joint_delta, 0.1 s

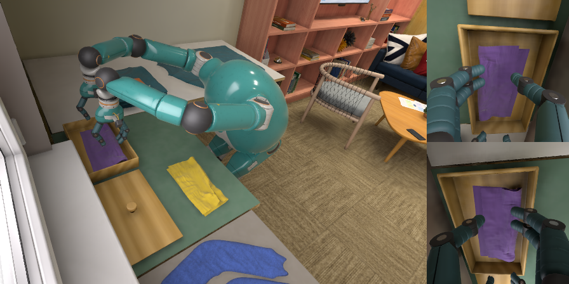R joints 135 48 -79 67 -81 95 43, 648 -98 103, 7 1 -100, -99 -11 -7, 40, tips 0 -29 145, 12 28 147, -12 28 146. L joints 139 47 -84 72 -78 93 62, 626 73 103, 7 2 -100, 99 12 7, 39, tips 0 29 145, 12 -28 147, -12 -28 147. Torso joints 242. Base. Camera 725 820 724, -46 -62 -64, -86 49 14

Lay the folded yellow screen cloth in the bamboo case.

R503498502524503501526500t500500500i500500500m500500500 L499529503543503500515501t500500500i500500500m500500500 B500500500
